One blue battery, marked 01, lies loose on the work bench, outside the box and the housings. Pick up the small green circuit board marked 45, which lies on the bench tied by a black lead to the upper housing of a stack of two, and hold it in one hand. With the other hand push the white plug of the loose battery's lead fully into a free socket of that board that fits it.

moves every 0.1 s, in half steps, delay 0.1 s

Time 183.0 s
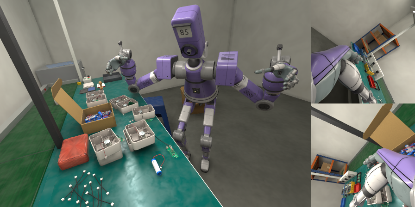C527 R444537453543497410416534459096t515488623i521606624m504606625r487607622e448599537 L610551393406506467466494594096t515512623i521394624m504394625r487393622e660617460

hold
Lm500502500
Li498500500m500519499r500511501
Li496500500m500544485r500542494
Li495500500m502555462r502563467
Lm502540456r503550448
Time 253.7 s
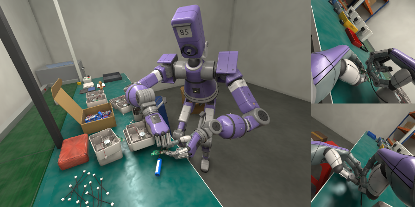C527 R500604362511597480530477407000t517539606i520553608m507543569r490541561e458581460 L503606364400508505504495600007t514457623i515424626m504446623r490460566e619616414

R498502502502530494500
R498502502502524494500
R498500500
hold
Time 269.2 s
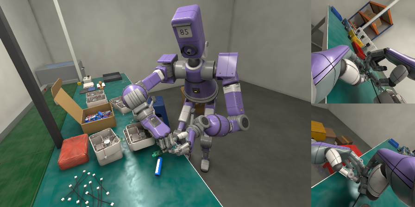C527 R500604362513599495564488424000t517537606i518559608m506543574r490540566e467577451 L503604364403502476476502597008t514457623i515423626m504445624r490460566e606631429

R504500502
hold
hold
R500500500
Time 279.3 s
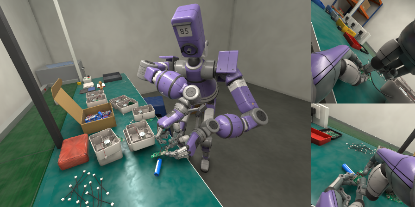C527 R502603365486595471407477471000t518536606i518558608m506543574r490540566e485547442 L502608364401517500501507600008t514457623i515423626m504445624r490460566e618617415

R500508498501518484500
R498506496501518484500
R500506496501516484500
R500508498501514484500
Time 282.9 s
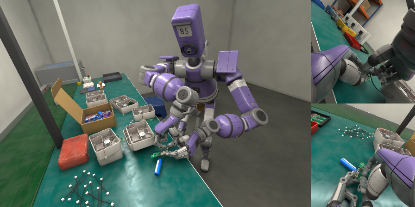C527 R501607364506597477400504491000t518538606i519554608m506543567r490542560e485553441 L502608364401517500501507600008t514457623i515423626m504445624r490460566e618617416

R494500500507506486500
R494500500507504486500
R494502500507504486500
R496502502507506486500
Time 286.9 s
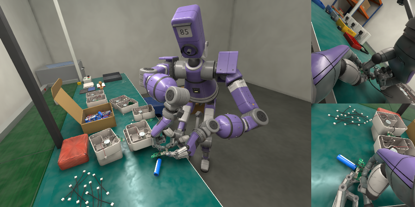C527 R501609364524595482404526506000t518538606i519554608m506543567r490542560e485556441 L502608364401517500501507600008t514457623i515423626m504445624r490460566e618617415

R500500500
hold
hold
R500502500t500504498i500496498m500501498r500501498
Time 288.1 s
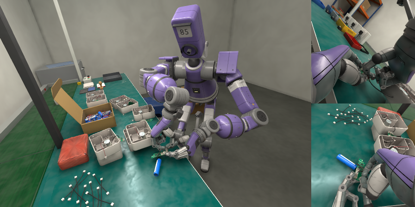C527 R501609364525595482404526507000t518538607i519554608m506545564r490543556e485556441 L502608364401517500501507600008t514457623i515423626m504445624r490460566e618617415

R500500500
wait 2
R500502500
R500504498
hold
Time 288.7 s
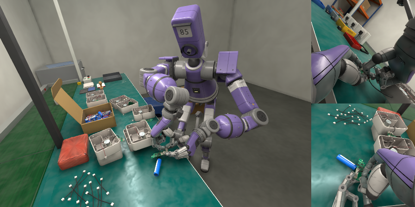C527 R501609364525595482404526507000t518538607i519554608m506545564r490543556e485556441 L502608364401517500501507600008t514457623i515423626m504445624r490460566e618617415

R500504500
hold
R500502500
hold
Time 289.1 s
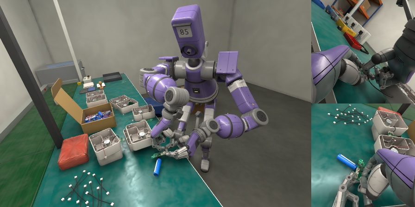C527 R501609364525595482404526507000t518538607i519554608m506545564r490543556e485556441 L502608364401517500501507600008t514457623i515423626m504445624r490460566e618617415

hold
Rt501508495i502492495
R502504500t501512493i502489493
R502506500m500500499
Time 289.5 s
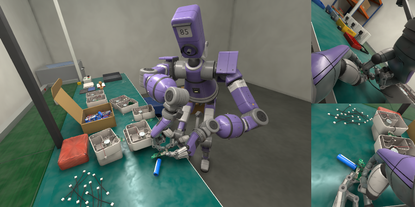C527 R501609364525595482404526507000t518538607i520554608m506545564r490543556e485556441 L502608364401517500501507600008t514457623i515423626m504445624r490460566e618617415

R502506498
R502506500
R502506500
R502506500
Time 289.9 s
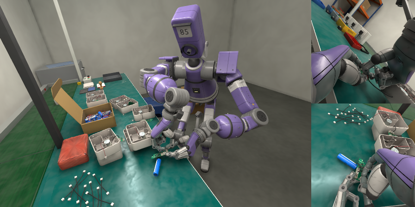C527 R501610364525595482404526507000t518538606i520554608m506545563r490543556e485557440 L502609364402517500501507600008t513457623i515423626m504445624r490460566e618617415

hold
hold
R502508500t502517490i502485490
Rt503519488i503483487
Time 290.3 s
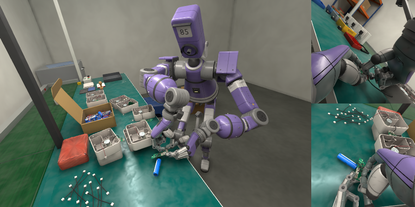C527 R501610364525595482404526507000t518538606i520554608m506545563r490543556e485557440 L502609364402517500501507600008t513457623i515423626m504444624r490460566e618617415

R502510500i503482487
R504510500t503519487
R504512500
R504512500
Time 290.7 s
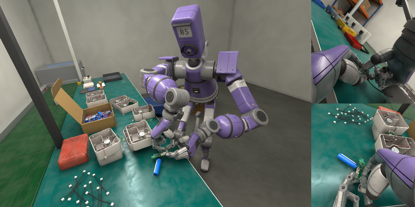C527 R501610364524595482404526507000t517538606i519554608m506545563r490543556e485557440 L502609364402517500501506600008t513457623i515423626m503444624r490460566e618617415

R504514500
hold
R504514500
hold
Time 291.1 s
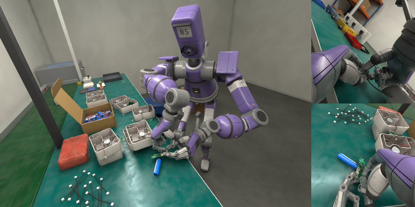C527 R501610363524595482404526507000t517538606i519554608m506545563r490543556e486557440 L503609364402518500501506600008t512457623i515423626m503444624r490460566e618617415

hold
L498492502
L496490502
L496488502
L496486502
L496484502
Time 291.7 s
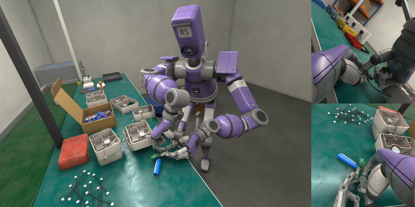C527 R501610363524595482404526507000t517538606i519554608m506545563r490543556e486557440 L502609364402518500501506600008t512457623i515423626m503444625r490460566e618617415

L496484502i500505500
L496484502
L496484502
L496484504m501502499
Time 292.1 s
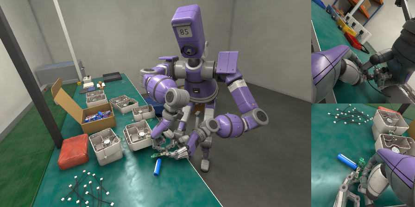C527 R501610363524595482404526507000t517538606i519554608m506545563r490543556e485557440 L502609364402518500501506600009t512457623i515422626m503443625r490460566e618617415

Li500505499m500501500
L496486502
hold
Lm501501500
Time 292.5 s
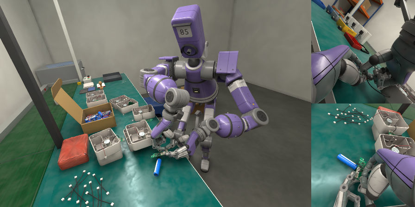C527 R501610363524595482404526507000t517538606i519554608m506545563r490543556e485557440 L502608364402518500501506600009t511456623i514422626m502443625r490460566e618617415

hold
R504512500 L498490502
R504510502 L498492502
R504508502 L498496502
R502506502 L498498500
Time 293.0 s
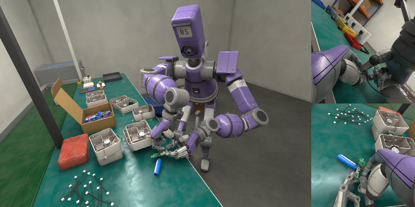C527 R501610363524595482404526507000t517538606i519554608m506545563r490543556e485557440 L502608364402518500501506600009t511457623i514422626m502443625r490460566e618617415

R502504500 L500500500
R502502500 L500502500
hold
L500502500
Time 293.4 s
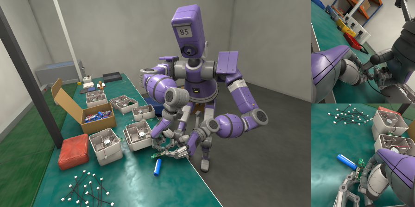C527 R501609364525595482404526507000t517538606i519554608m506545563r490543556e485557440 L502608364401517500501507600009t512457623i514422626m503444625r490460566e618617415

Lm500499500
hold
R502502500t503518489i504484489r500500499
R500500500t502514492i503487492
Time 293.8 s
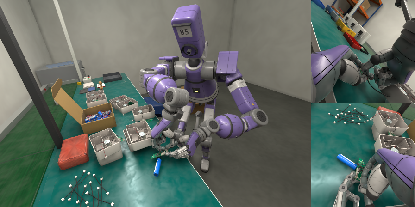C527 R501609364525595482404526507000t517538606i519554608m506545563r490543556e485557440 L502608364401517500501507600009t512457623i514422626m503444624r490460566e618617415

R500498502t502512494i502489493
R500496502t502510495i502491495
Rt501508495i501492495
R500498500t500507496i500493496
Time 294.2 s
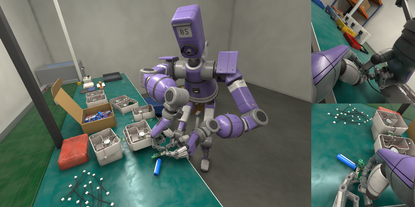C527 R501609364525595482404526507000t518538607i520554609m506545563r490543555e485557441 L502608364401517500501507600009t513457623i515422626m503444624r490460566e618617415

hold
R500498500t501506497i501494497
hold
hold
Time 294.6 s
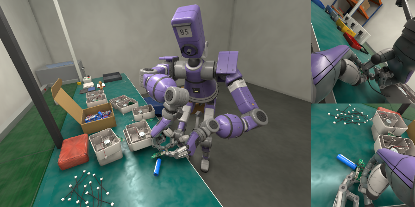C527 R501609364525595483404526507000t517538607i519554609m506545563r490543555e485557441 L502608364401517500501507600009t513457623i515423626m503444624r490460566e618617415

Rt501503498i501498498m500500502r500499503
Rt501498499i500503498m500499505r500497506
Rt500494501i499507499m500497508r500498506
Ri499508500m500499508r500498507
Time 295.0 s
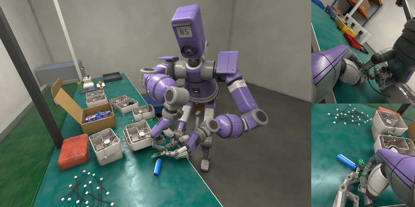C527 R501609364525595483404526507000t518538606i519555608m506544566r490541560e485557441 L502608364401517500501507600009t514457623i515423626m503443625r490460566e618617415

Rt499495500r500499506
Rt500499499i500502500m500501503r500500504
Rm500500502
hold
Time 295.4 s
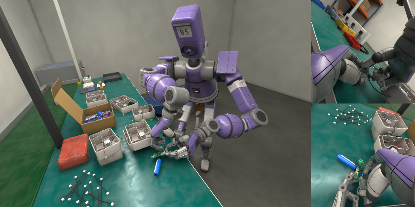C527 R501609364525595482404526507005t517532606i518562608m506543573r490540566e485556441 L502608364401517500501507600009t514457623i515423626m503443625r490460566e618617415

hold
hold
R498494500
R494484502e496484504
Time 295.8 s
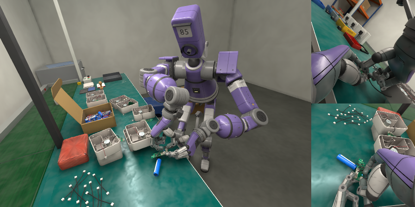C527 R501609364525595482404526507005t518533606i518562608m506543574r490540566e485556441 L502608364401517500501507600009t514457623i515423626m503443625r490460566e618617415

R490468505
R489456509
R485446513
R481440515
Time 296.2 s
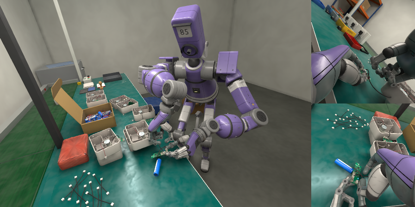C527 R498601365525595482404526507005t518533606i518562608m506543574r490540566e484553442 L502608364401517500501507600009t514457623i515423626m503443625r490460566e618617415

R479436517
R479436519
R479438519e487464517
R479442517e489466517
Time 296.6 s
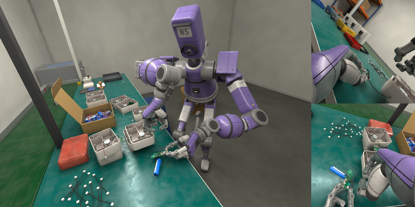C527 R494588369525595482404526507005t518533606i518562608m506543574r490540566e480546445 L502608364401517500501507600009t514457623i515423626m503443625r490460566e618617415

R487462511e495478510
hold
R500500500
hold
hold
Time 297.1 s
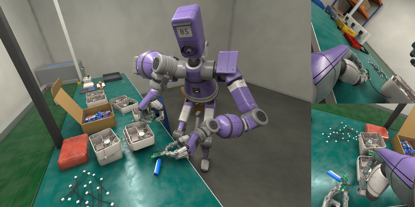C527 R492582371525595482404526507005t518533606i518562608m506543574r490540566e479541447 L502608364401517500501507600009t514457623i515423626m503443625r490460566e618617415

L499498510502500496500
L499498518503498492500
L497496522503498490500
L497498522503498486500
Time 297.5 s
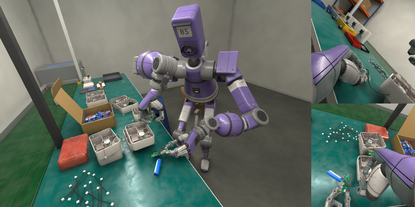C527 R492582371525595482404526507005t518533606i518562608m506543574r490540566e478541447 L502608367402521499500505600009t514457623i515423626m503443625r490460566e618616415

L499504516505498482500
L499508512507498480500
L498510504509498477500
L498510502509498477500
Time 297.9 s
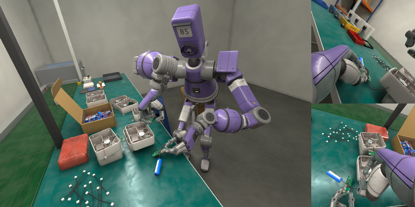C527 R492582371525595482404526507005t518533606i518562608m506543574r490540566e479542447 L502610370406533499499501600009t514457623i515423626m503443625r490460566e618613412

L500510500505498482500
L500508500505500486500
L500506500505500488500
L498506500503498488500
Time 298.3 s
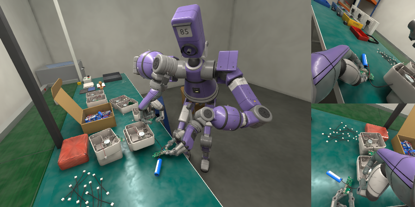C527 R492582371525595482404526507005t518533606i518562608m506543574r490540566e479542447 L502612370411545500498497600009t514457623i515423626m503443625r490460566e616609409

L498504500
hold
hold
hold
Lt500505500i500501500
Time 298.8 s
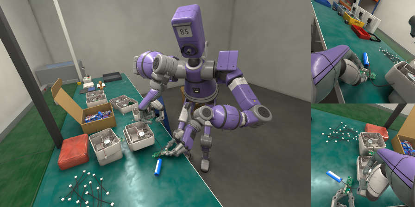C527 R492582371525595482404526507005t518533606i518562608m506543574r490540566e479542447 L502613370413548499497496600009t514457623i515423626m503443625r490460566e615608407

Lt501505500i500501500
Lt502505500i500501500
Lt501507501i499500500
Lt499508501i500499500
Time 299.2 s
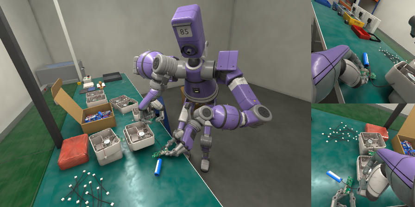C527 R492582371525595482404526507005t518533606i518562608m506543574r490540566e479542447 L502613370413548499497496600014t515462623i515423626m503443625r490460566e615608407

Lt497508501i500499500
Lt497508501i501500500
Lt497508500i500501500
Lt498507500
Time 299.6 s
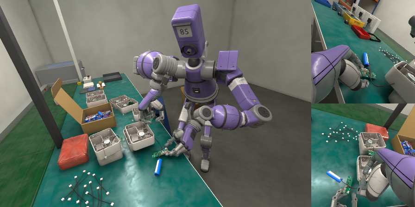C527 R492582371525595482404526507005t518533606i518562608m506543574r490540566e479542447 L502613370413548499497496600024t512472624i515422626m503443625r490460566e615608407

Lt499505500
Lt500502500
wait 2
L504500500
L508500501
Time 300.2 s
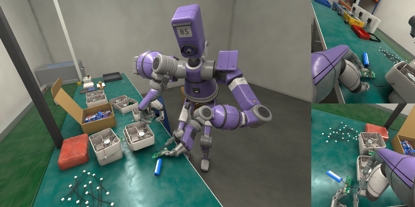C527 R492582371525595482404526507005t518533606i518562608m506543574r490540566e479542447 L502613370413548499497496600029t511477624i515423626m503443625r490460566e615608407

L510500501
L510500499
L510500499
L510500501
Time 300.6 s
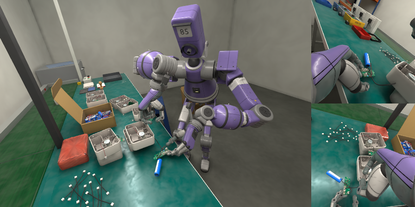C527 R492582371525595482404526507005t518533606i518562608m506543574r490540566e478542447 L504613370413548499497496600029t511477624i515423626m503443625r490460566e617608408

L508502501
L508502501
L510500499
L512498499e516490495
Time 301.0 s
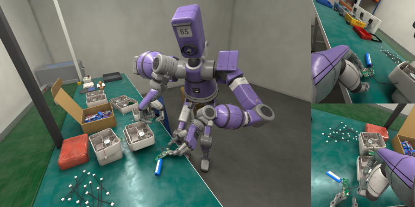C527 R492582371525595482404526507005t518533606i518562608m506543574r490540566e478542447 L506613370413548499497496600029t511477624i515423626m503443625r490460566e619608408

L526490500e528484496
L540480503
L544466503
L538458503
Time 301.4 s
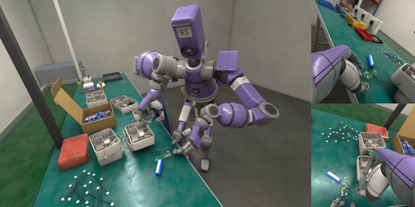C527 R492582371525595482404526507005t518533606i518562608m506543574r490540566e478542447 L511611370412548499497496600029t511477624i515423626m503443625r490460566e624605408

L534452500
L530456500
L520470501
hold
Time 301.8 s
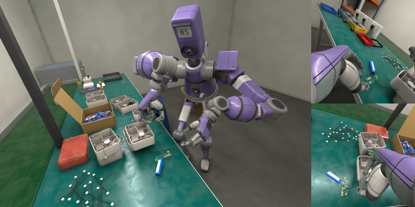C527 R492582371525595482404526507005t518533606i518562608m506543574r490540566e478542447 L519602371412548499497496600029t511477624i515423626m503443625r490460566e631600408

hold
hold
hold
hold
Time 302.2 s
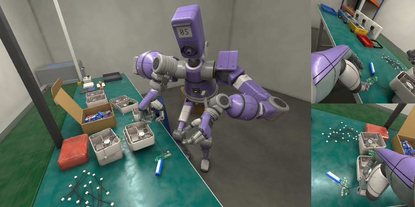C527 R492582371525595482404526507005t518533606i518562608m506543574r490540566e478542447 L519600371413548499497496600029t511477624i515423626m503443625r490460566e632599408

hold
hold
hold
hold
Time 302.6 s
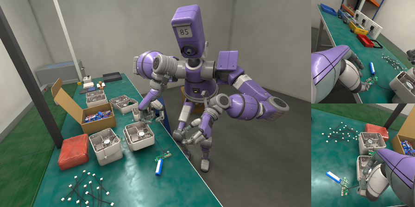C527 R492582371525595482404526507005t518533606i518562608m506543574r490540566e478542447 L519600371413548499497496600029t511477624i515423626m503443625r490460566e632599408

done
